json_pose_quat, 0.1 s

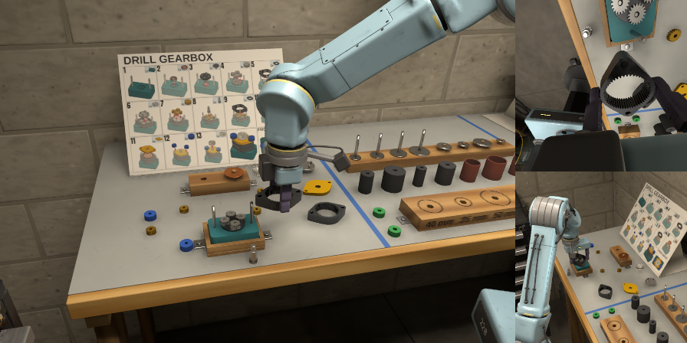R 556 -81 114, 0 0 -100, 39 -92 0, 59. Base. Camera 505 486 506, 15 -85 -50, -98 -18 1
{"arm": {"position": [0.556, -0.081, 0.114], "rotation": [0.001, -0.980, -0.200, 0.002], "gripper": 0.059}, "base": [0.000, 0.000, 0.000]}

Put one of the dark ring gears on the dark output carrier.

{"arm": {"position": [0.607, -0.076, 0.117], "rotation": [0.000, -0.980, -0.199, 0.001], "gripper": 0.049}}
